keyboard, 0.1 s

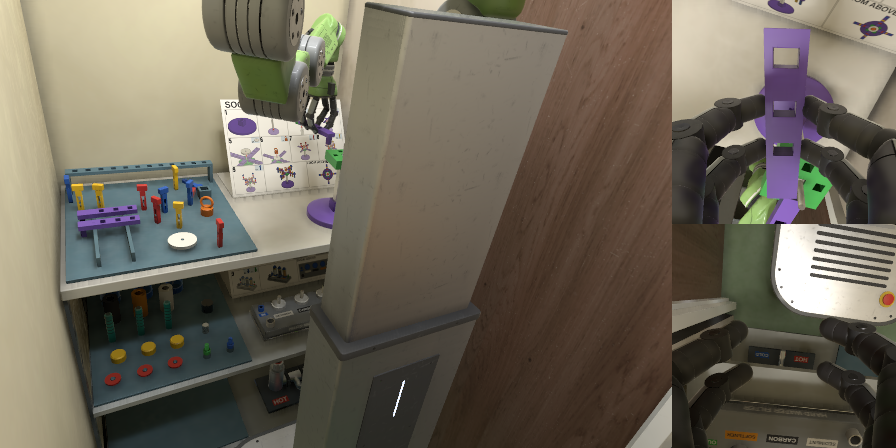R 177 804 938, 10 98 -18, -80 -3 -60, 50, tips 18 -33 147, 18 33 147, -18 33 147, -18 -33 147. L -8 379 1225, -1 100 0, 73 1 68, 20, tips 18 18 146, 18 -18 146, -18 -18 146, -18 18 146. Base. Camera 1469, 6 49 87, 99 -13 0

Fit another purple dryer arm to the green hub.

L> d13 f1 w4 e4 x15
